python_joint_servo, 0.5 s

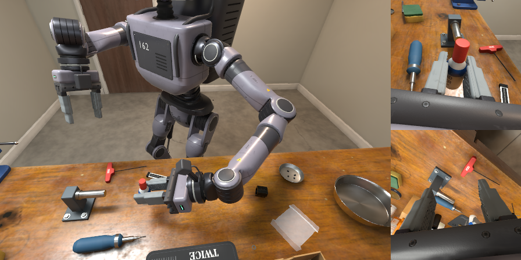R joints 89 -11 -66 62 -113 93 158, 501 121 189, 27 22 -94, -96 2 -28, 64. L joints 22 69 -26 82 -35 52 -90, 516 376 88, 57 -78 -26, -82 -57 -9, 26. Torso joints 378. Camera 625 625 497, -59 -48 -65, -64 77 2
right.servo_j([1.560, -0.198, -1.146, 1.086, -1.978, 1.629, 2.758])
right.gripper.move(0.064)
left.servo_j([0.386, 1.196, -0.456, 1.423, -0.604, 0.914, -1.575])
left.gripper.move(0.026)
torso.move(0.378)

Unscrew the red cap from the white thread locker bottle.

right.servo_j([1.560, -0.198, -1.146, 1.087, -1.977, 1.629, 2.759])
left.servo_j([0.525, 1.132, -0.661, 1.758, -0.927, 0.522, -1.334])
left.gripper.move(0.000)
